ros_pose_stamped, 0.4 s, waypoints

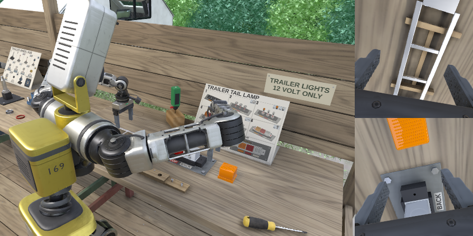R 507 -223 909, 0 0 -100, -98 -22 0, 76. L 424 287 898, 1 0 -100, -97 -24 -1, 94. Base. Camera -264 -707 1514, 66 60 -44, 68 -73 3
right_pose: {position: {x: 0.5066, y: -0.2227, z: 0.9090}, orientation: {x: -0.780, y: 0.626, z: 0.002, w: 0.001}}
right_gripper: {position: 0.0762}
left_pose: {position: {x: 0.4236, y: 0.2870, z: 0.8976}, orientation: {x: -0.788, y: 0.616, z: -0.004, w: 0.001}}
left_gripper: {position: 0.0940}
base: {forward: 0.0000, left: 0.0000, turn_left: 0.000}

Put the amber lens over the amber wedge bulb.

right_pose: {position: {x: 0.5144, y: -0.2954, z: 0.9029}, orientation: {x: -0.783, y: 0.622, z: 0.000, w: -0.001}}
left_pose: {position: {x: 0.4006, y: 0.3094, z: 0.8933}, orientation: {x: -0.777, y: 0.629, z: -0.001, w: -0.002}}
base: {forward: -0.0001, left: -0.0001, turn_left: 0.000}
